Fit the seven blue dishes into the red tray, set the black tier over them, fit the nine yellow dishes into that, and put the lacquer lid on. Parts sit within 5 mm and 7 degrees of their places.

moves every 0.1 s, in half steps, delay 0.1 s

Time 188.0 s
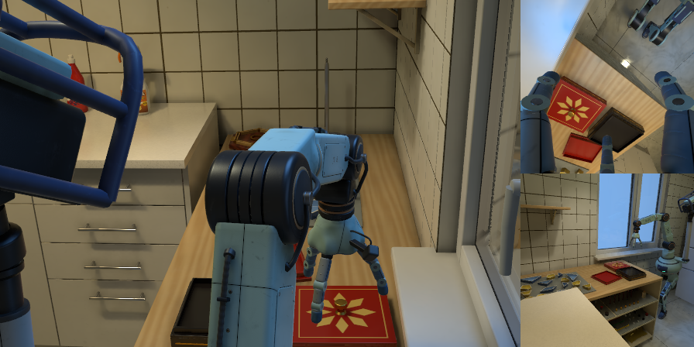C522 R525654496500600500400500498142t500418647i571541647m429541647e496572417

hold
R500496500
R500484500e500486500
R500470500e502470499
R501458502e502460499
R501450502e500458497
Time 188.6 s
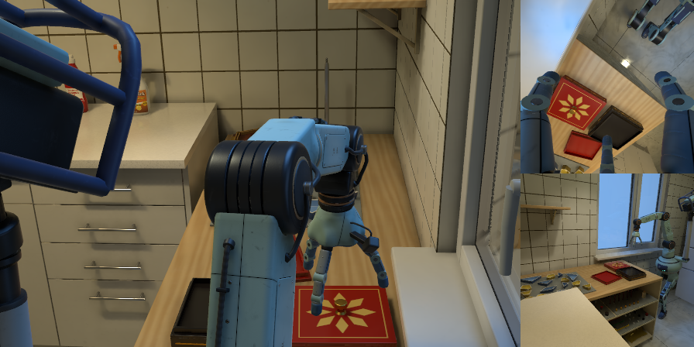C522 R525649496500600500400500498142t500418647i571541647m429541647e496569417

R500448500e500458497
R498454501e500458497
R498460501e500458500
R500458500e500456500
R501458502e500456500
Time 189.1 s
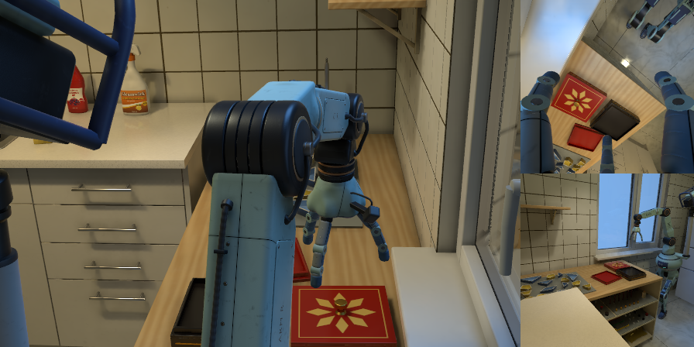C522 R525636497500600500400500498142t500418647i571541647m429541647e497558416

R501456502e500454500
R498456501e500452500
R498458501e500450500
R500464500500500500500e501448502
R502474499e502448503
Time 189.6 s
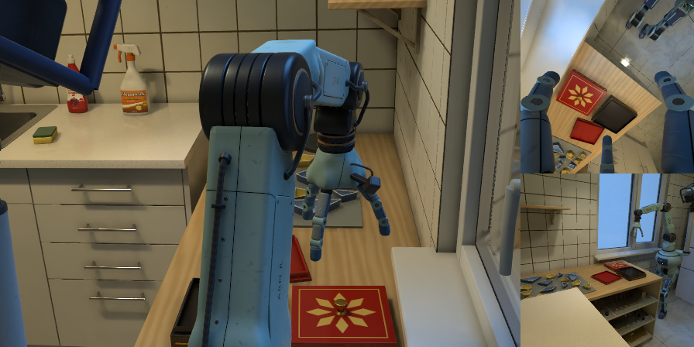C522 R525624497500600500400500498142t500418647i571541647m429541647e497545417

R502488499e502466503
R500502497
R499504496
hold
hold
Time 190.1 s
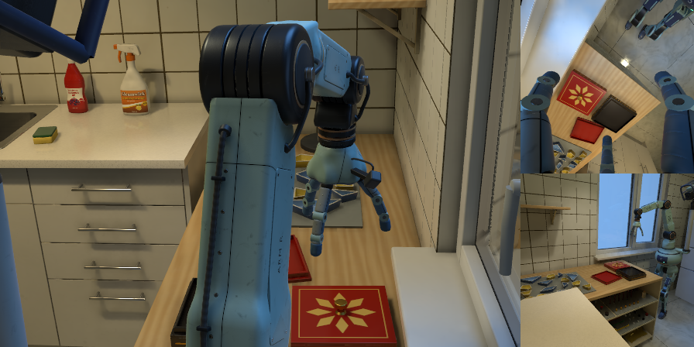C522 R525622496500600500400500498142t500418647i571541647m429541647e497538417

hold
hold
B500501499
B500503497
B500505496
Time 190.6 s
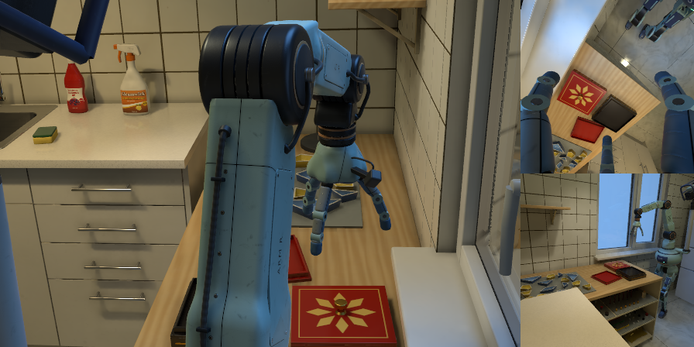C522 R525622496500600500400500498142t500418647i571541647m429541647e497538417

B500506495
B500507493
B500508492
B500510491
B500512490
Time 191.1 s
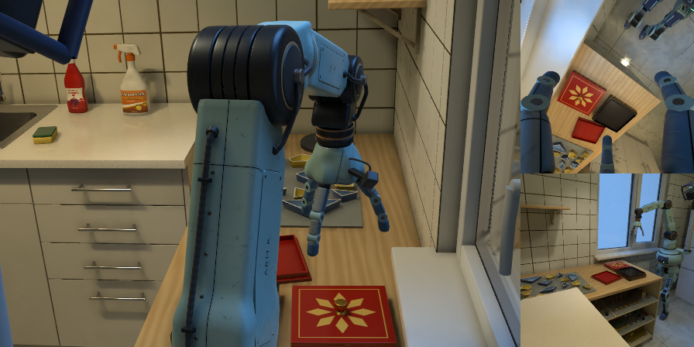C522 R524622495500600500400500500142t500418647i571541647m429541647e494538417

B500513488
B500514487
B500515486
B500516484
B500518483
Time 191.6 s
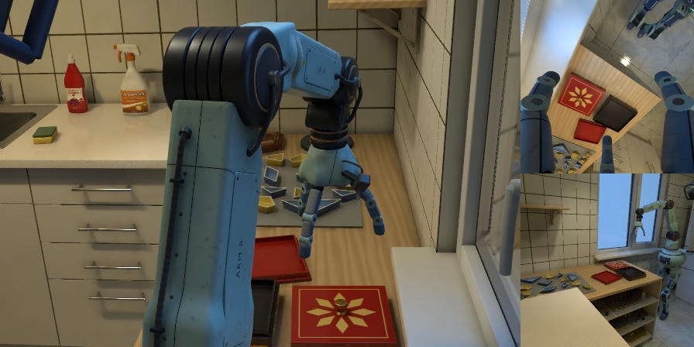C522 R522622493500600500400500505142t500418647i571541647m429541647e488538416

B500520482
B501521481
B501521480
B500523479
B500524477
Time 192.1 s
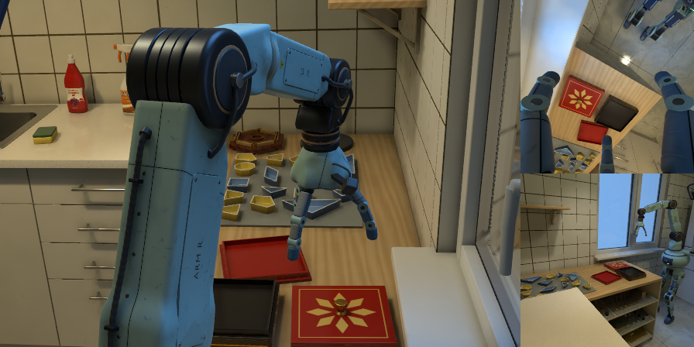C522 R518622491500600500401500512142t500418647i571541647m429541647e480538417

B500525476
B501526476
B501528475
B500529473
B500530472
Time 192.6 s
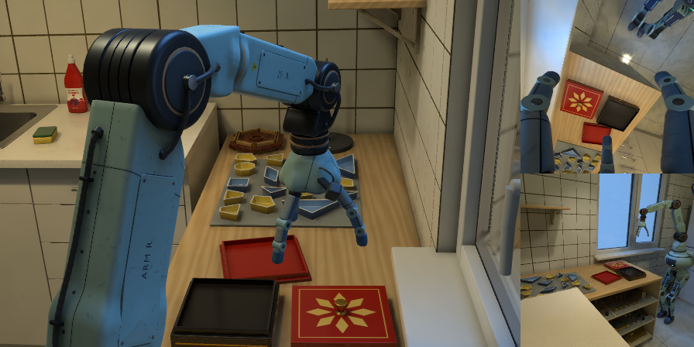C522 R513622488500600501402499521142t500418647i571541647m429541647e468538417

B501531471
B501531471
B501532470
B501533469
B501534469
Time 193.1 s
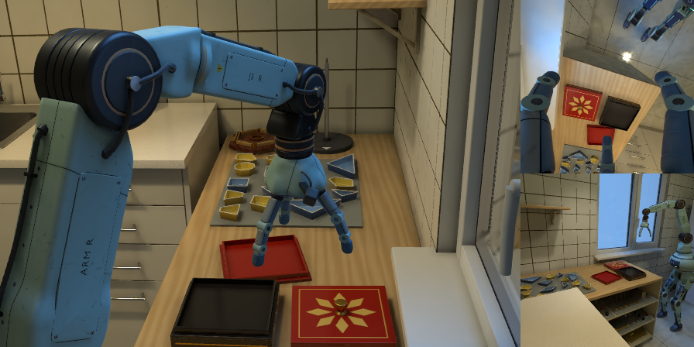C522 R507622485500600501405499532142t500418647i571541647m429541647e455538420

B500535468
B500536467
B501536466
B501537465
B501537465
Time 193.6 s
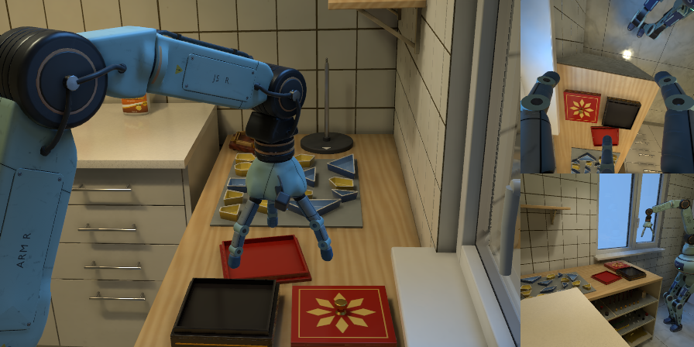C522 R500622482500600501410499544142t500418647i571541647m429541647e440538424

B501538465
B501539464
B501539463
B501539463
B501540463
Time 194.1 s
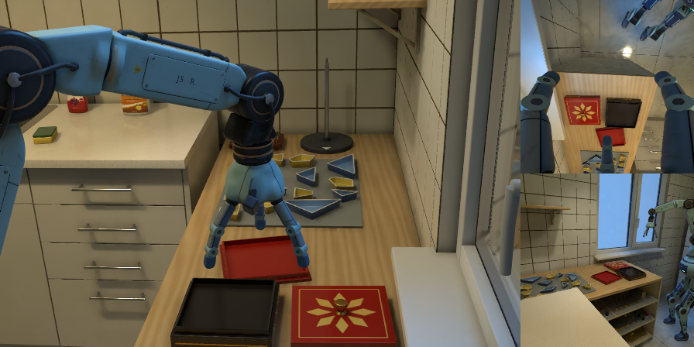C522 R492622480500600501417500556142t500418647i571541647m429541647e425538431

B501540463
B501540463
B501541462
B502541462
B502542461
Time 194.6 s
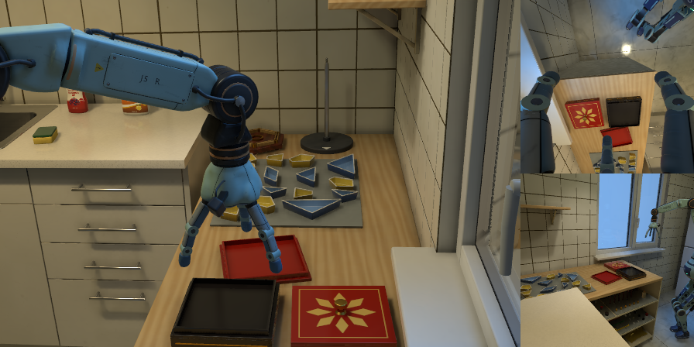C522 R483622479500600501426499567142t500418647i571541647m429541647e410538440

B501542461
B501542461
B501541462
B501541462
B501541462
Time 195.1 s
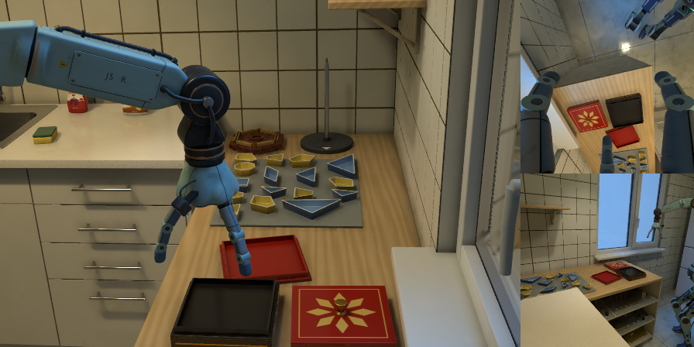C522 R474622480500600501436500577142t500418647i571541647m429541647e396538452

B501541461
B501541462
B501541462
B501541463
B501540463
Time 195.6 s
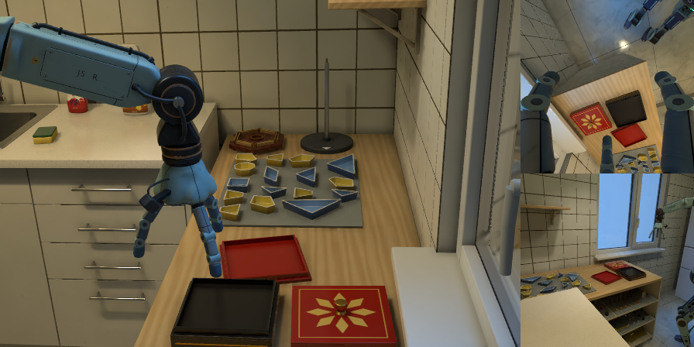C522 R465622482500600501448499586142t500418647i571541647m429541647e384538466

B501539463
B501539463
B501538464
B501538465
B501538465
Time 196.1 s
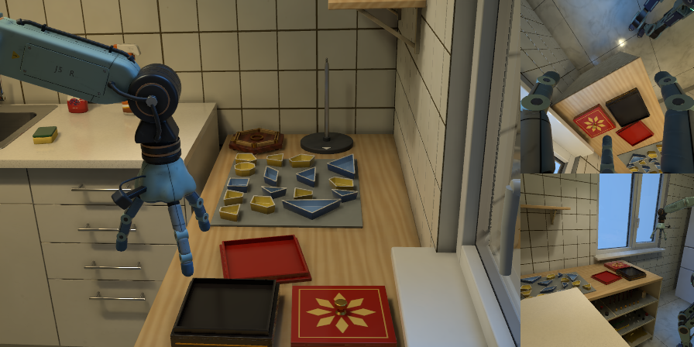C522 R457622485500600501461499592142t500418647i571541647m429541647e374538480

B501537466
B501536466
B501535467
B501535468
B501534468
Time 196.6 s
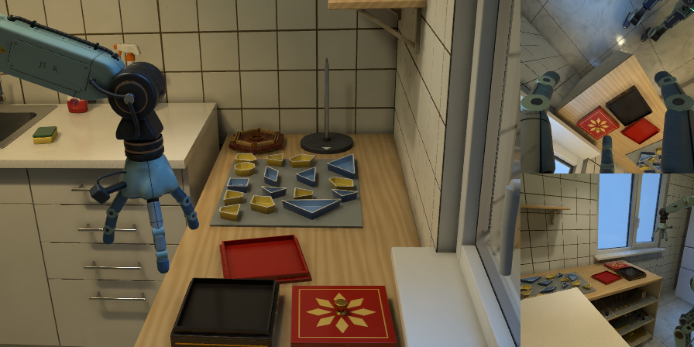C522 R451622489500600501473500596142t500418647i571541647m429541647e367538495

B501533469
B501533470
B500531471
B500530472
B501529473
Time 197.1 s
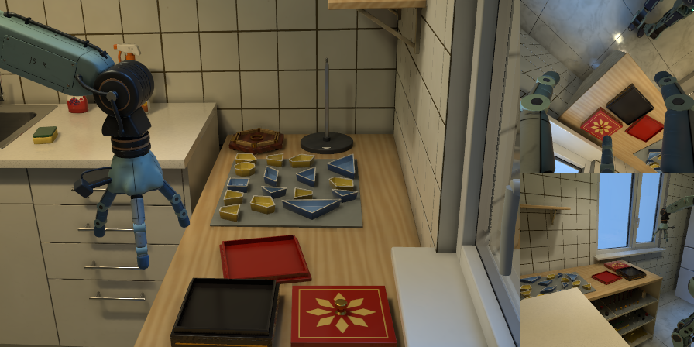C522 R445622493500600500484500599142t500418647i571541647m429541647e363538509

B501529474
B500528474
B500526476
B500525477
B501523478
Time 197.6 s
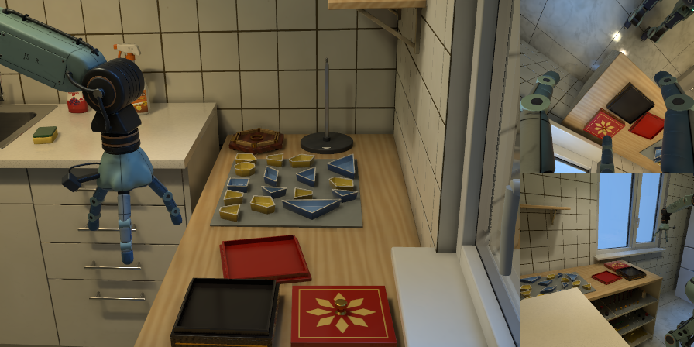C522 R440622497500600500493500600142t500418647i571541647m429541647e360538521

B501523478
B500522480
B500520481
B500519482
B500518484
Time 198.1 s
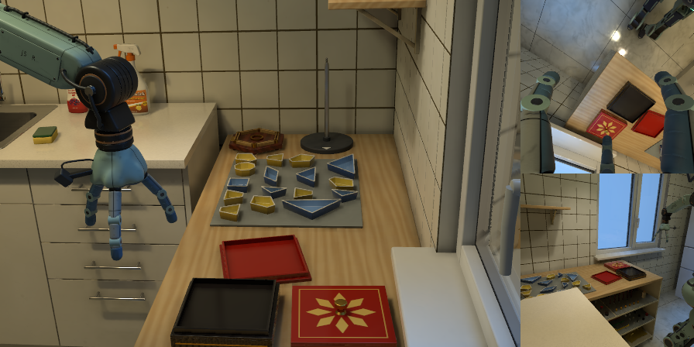C522 R437622500501600500501500600142t500418647i571541647m429541647e359538530

B500516485
B500515486
B500514487
B500512489
B500511490
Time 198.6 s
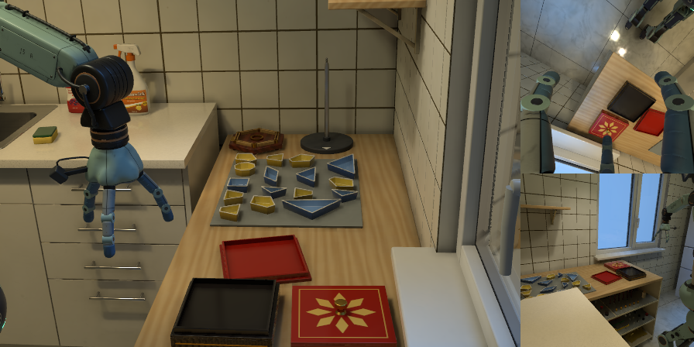C522 R435622503501600500507500600142t500418647i571541647m429541647e359538537

B500510491
B500508492
B500507494
B500506495
B500504496
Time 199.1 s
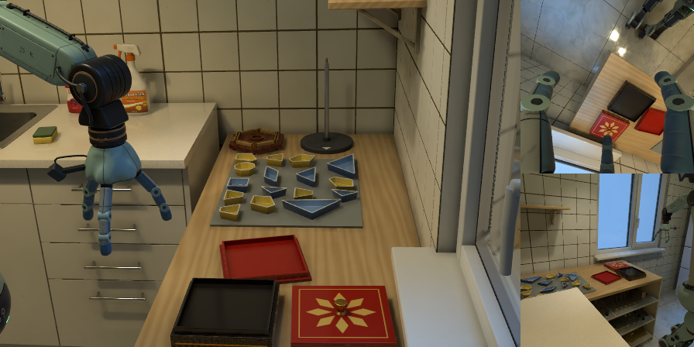C522 R434622505500600500510500600142t500418647i571541647m429541647e359538541

hold
B500501499
hold
hold
hold
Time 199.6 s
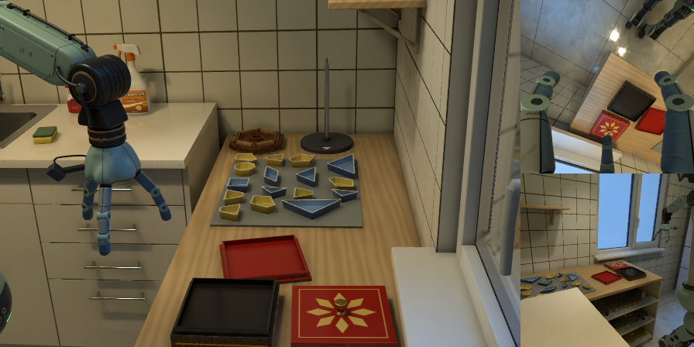C522 R434622505500600500510500599142t500418647i571541647m429541647e359538542

B500501500
B501503500
B501506500
B502509500
B502511500
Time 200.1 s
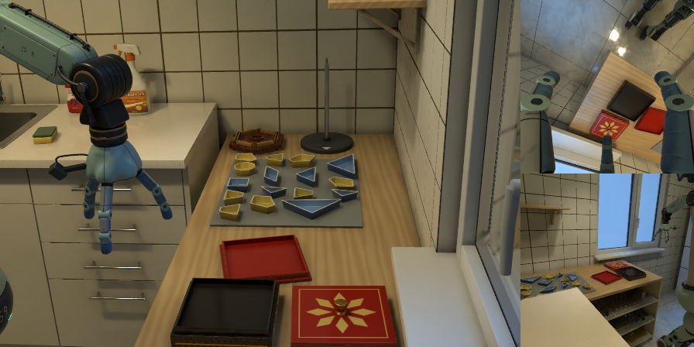C522 R434622506500600500510500599142t500418647i571541647m429541647e359538544

B502514500
B503516500
B504518500
B504521500
B504524500
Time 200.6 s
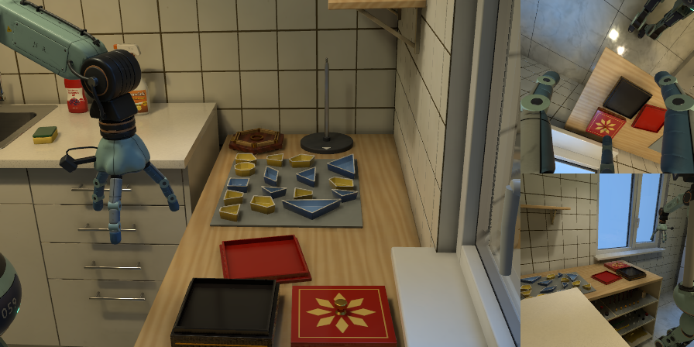C522 R437622515501600500510500599142t500418647i571541647m429541647e361538551

B505526500
B505527500
B506529500
B506530500
B506532500
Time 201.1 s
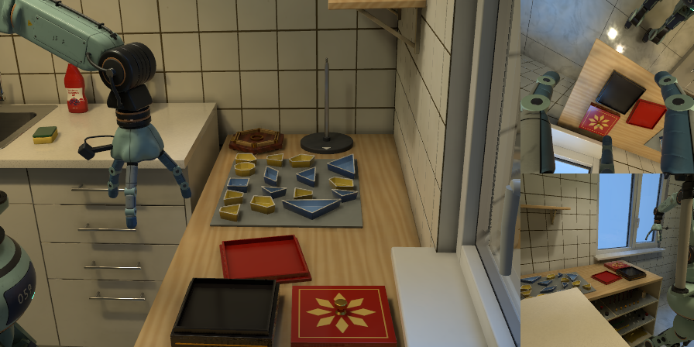C522 R441622529501600500510500599142t500418647i571541647m429541647e365538565

B506534500
B507536500
B507536500
B507537499
B507538499
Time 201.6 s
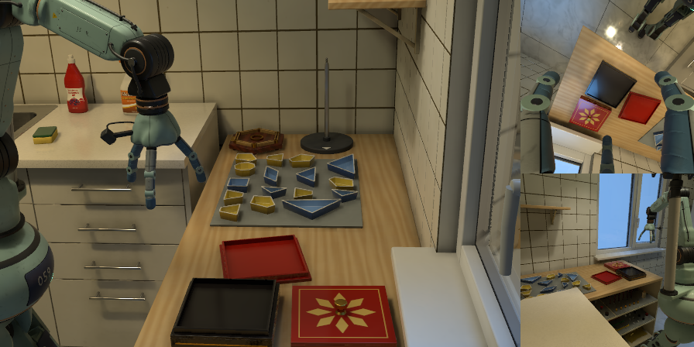C522 R446622548500600500510500599142t500418647i571541647m429541647e371538584

B507539500
B507539500
B508540500
B508540500
B508540500
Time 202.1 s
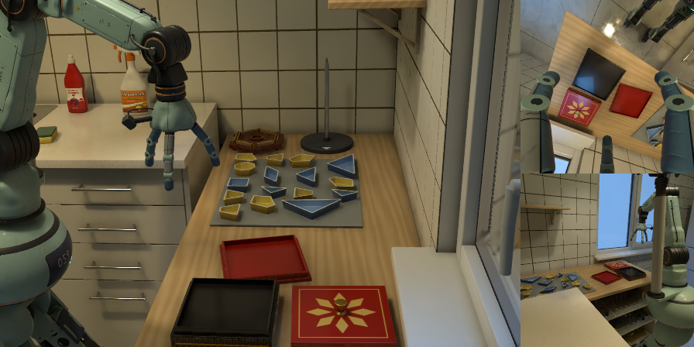C522 R452622569501600500510500599142t500418647i571541647m429541647e377538604

B508540500
B507539500
B507538500
B507538500
B507538500
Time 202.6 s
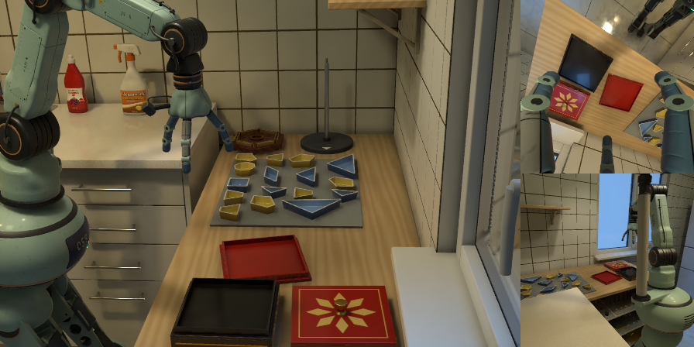C522 R458622589501600500510500599142t500418647i571541647m429541647e383538625

B507536500
B507535500
B506533500
B506532500
B506530500
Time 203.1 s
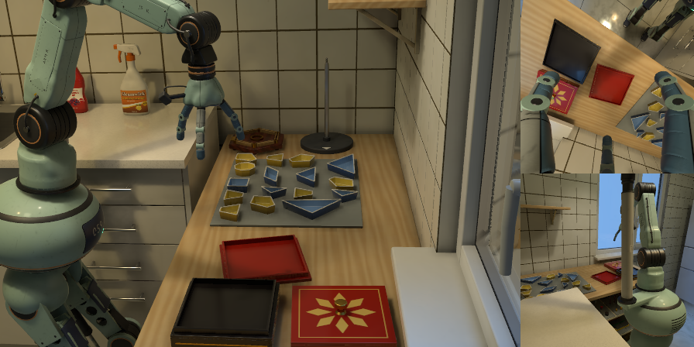C522 R464622608500600500510500599142t500418647i571541647m429541647e388538644

B505528500
B505526500
B505525500
B504522500
B504520500
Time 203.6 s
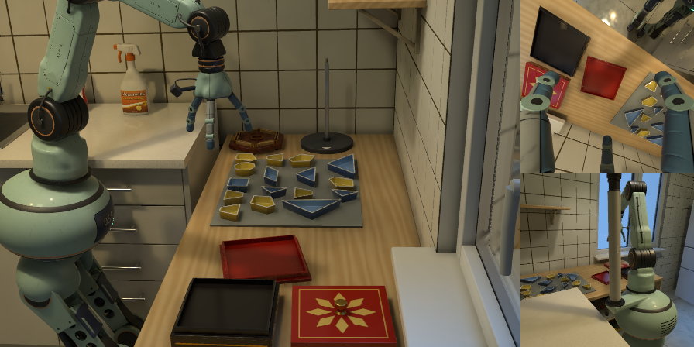C522 R468622623500600500510500599142t500418647i571541647m429541647e393538659

B503517500
B503515500
B502512500
B502510500
B501507500
